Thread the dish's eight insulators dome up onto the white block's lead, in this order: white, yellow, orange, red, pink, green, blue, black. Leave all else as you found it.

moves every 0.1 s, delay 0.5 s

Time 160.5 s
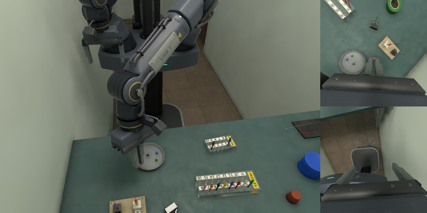C545 R450606418500600500400500494110e489506473 L486627321509595469432483428007e527542396

L500491486487507486500
L500492485487507487500
L500492484487507487500
L500494485488507487500
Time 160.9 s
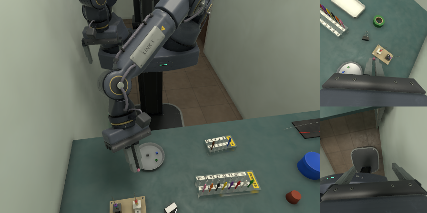C545 R450606418500600500400500494110e489506473 L486623315522584451422485440007e519540399

L500495486489506488500
L500497489491505491500
L500498491494504494500
L500499494497502496500
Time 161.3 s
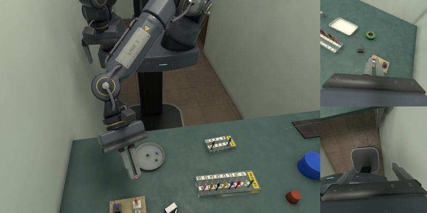C545 R450606418500600500400500494110e489505472 L486620308531568433414491451007e511540401

hold
L501500500
hold
hold
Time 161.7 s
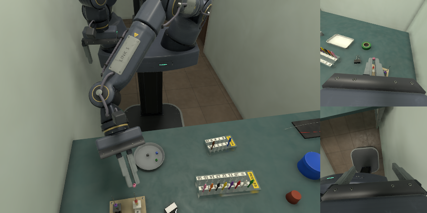C545 R450606418500600500400500494110e489505472 L486618302535552422409499459007e504544402

hold
L500505501
L499512500
L500512500
L500508501
L500505501
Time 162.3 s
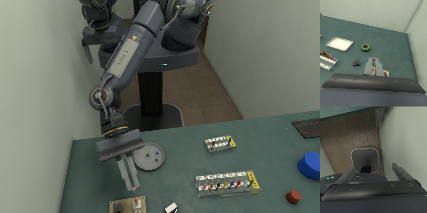C545 R450606418500600500400500494110e489505472 L486618301535550421408500460007e503546402

L500506501
L500509501
L500513501
L500518501
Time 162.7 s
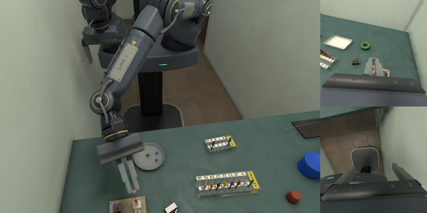C545 R450606418500600500400500494110e489505472 L486622300535550421408501460007e502549401

L501521501
L501518501
L501512501
L501505501
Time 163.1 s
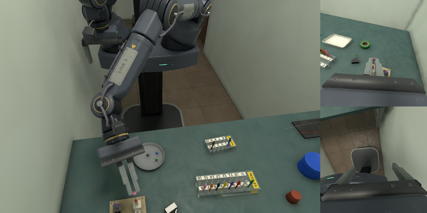C545 R450606418500600500400500494110e489505472 L486625300535550421408500460007e501552401

hold
L500500501
hold
hold
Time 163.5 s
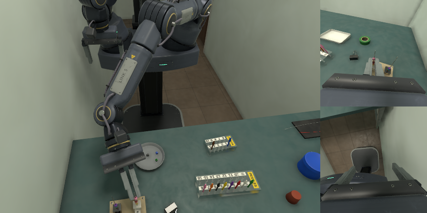C545 R450606418500600500400500494110e489505472 L486634300535550421408500460007e500558400

L501498501500500500507
hold
hold
hold
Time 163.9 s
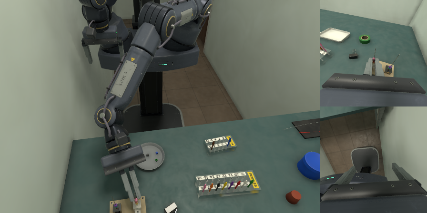C545 R450606418500600500400500494110e489505472 L486635300535550421408500460007e500559400

hold
hold
hold
hold
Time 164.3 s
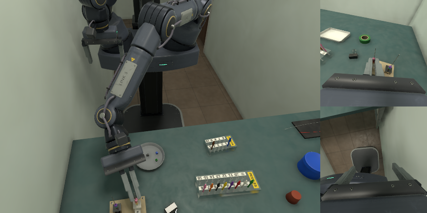C545 R450606418500600500400500494110e489505472 L486635300535550421408500460007e500559400

L499498507
L499496514501499501500
L502495524505498503500
L508496534510496506500
L514499540513494507500
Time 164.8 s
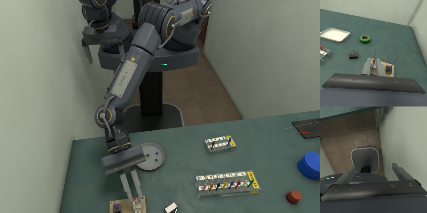C545 R450606418500600500400500494110e489505472 L486635300535550421408500460014e500559400

L519502542514493508500e527468500
L521505543515493508500e530472499
L521508541515494508500
L518511534512495507500
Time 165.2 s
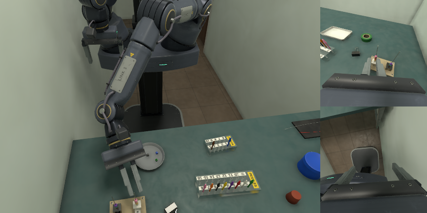C545 R450606418500600500400500494110e489505472 L486634306535553423409500459014e500553401

L514512526510495505500
L508510516507497503500
L504508508503498502500
L502505504501499501500
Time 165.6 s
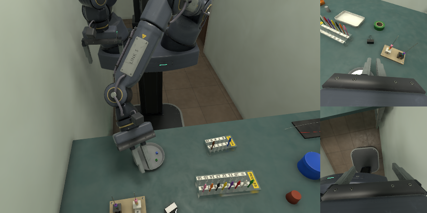C545 R450606418500600500400500494110e489506472 L493635323534570438413499450014e509539402

hold
hold
hold
hold
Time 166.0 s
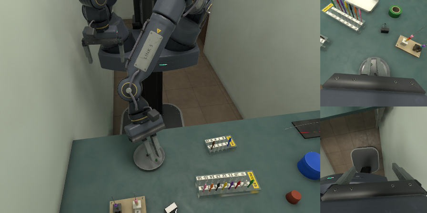C545 R450606418500600500400500494110e489506472 L499640333532581451416500445014e517535402

L500503501
L500507500
L500509500
L500509500
L500507501
L500503501
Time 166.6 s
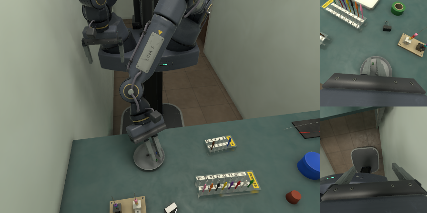C545 R450606418500600500400500494110e489506473 L500641334532582452417500444014e517535401

hold
L500500501
L500500501500500500493
hold
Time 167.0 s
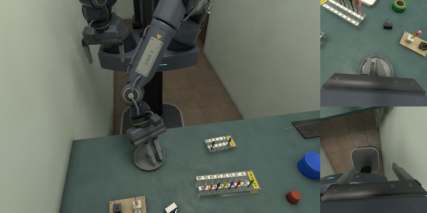C545 R450606418500600500400500494110e489506472 L500645334532582452417500444014e516538400

hold
hold
L500499501500500500497
hold
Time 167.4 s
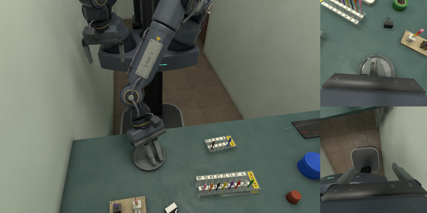C545 R450606418500600500400500494110e489506473 L500646334532582452417500444014e516539400

hold
L500493500
L499487498500501500500
L497477492500504500500
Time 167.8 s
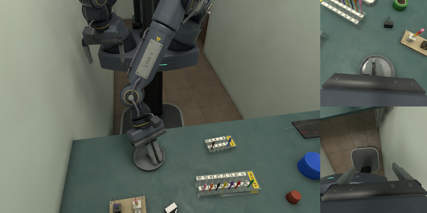C545 R450606418500600500400500494110e489506472 L500646334532582452417500444007e516539400

L495469484500507500500
L492465475500509500500
L489466468499510500500
L488468463499510500500
L487471460499510500500
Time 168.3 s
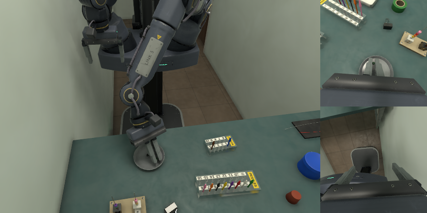C545 R450606418500600500400500494110e489506472 L499644334532582452417500445007e516537401

L486474459499511500500
L487478460499511500500
L489484465499509500500
L491491473499506499500
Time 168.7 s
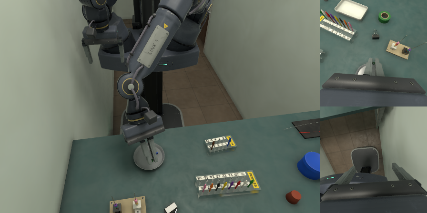C545 R450606418500600500400500494110e489506472 L496630324525582449410500456007e521534401

L494496482499504500500
L496498490
hold
hold
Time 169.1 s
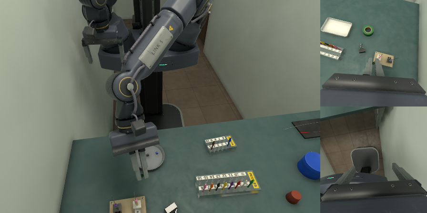C545 R450605418500600500400500494110e489506473 L490620306517582445405500470007e523541397

hold
hold
L500499500
hold
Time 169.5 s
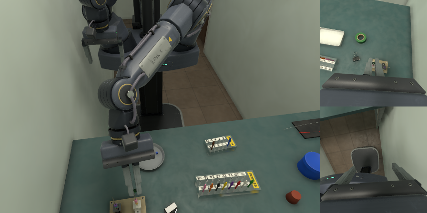C545 R450606418500600500400500494110e489506473 L487617297514582444403500476007e520550395

hold
hold
L499504504
L498508506
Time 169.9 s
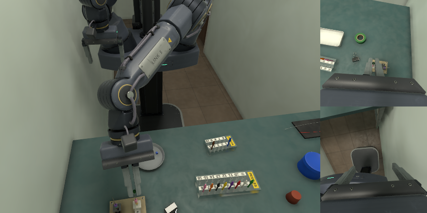C545 R450606418500600500400500494110e489506473 L487617297513582444403500476007e520550395

L498508504
L499506502
L500507501
L501510501
L501517501
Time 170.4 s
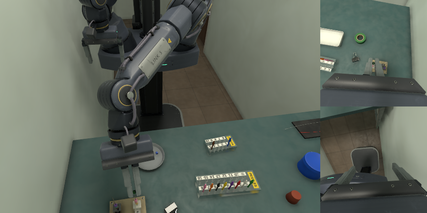C545 R450606418500600500400500494110e489506473 L487618297513582444403499476007e519550395

L500521501
L500519501
L500514501
L500506501
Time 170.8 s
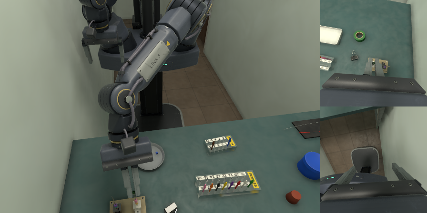C545 R450606418500600500400500494110e489506473 L486622298513582444403500476007e519551395

hold
L500499502
hold
hold
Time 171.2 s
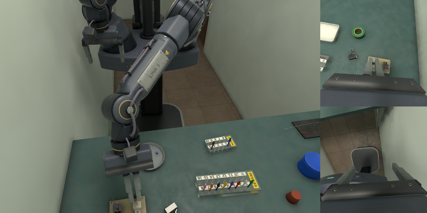C545 R450606418500600500400500494110e489506473 L486630298514582444403500476007e518555394

L500499501500500500507
hold
hold
hold
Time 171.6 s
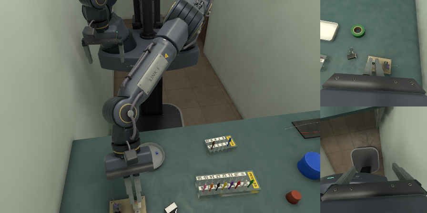C545 R450606418500600500400500494110e489506473 L486632298514582444403500476007e518556394

hold
hold
L499497505
L498494512
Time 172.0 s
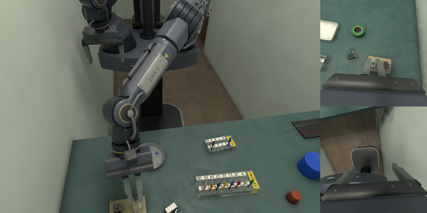C545 R450606418500600500400500494110e489506473 L486632298514582444403500476014e518556394

L498492523499500499500
L501493532497500499500e507464510
L507498540496500499500
L513504545496499499500
L517510547496499499500
L518513545496499499500
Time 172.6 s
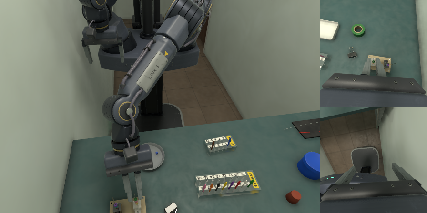C545 R450606418500600500400500494110e489506473 L486631300514582444403500476014e518553394

L518515543496499499500e486483514
L517516541496498498500e487490511
L514516534497498499500e489496506
L510513525498499499500
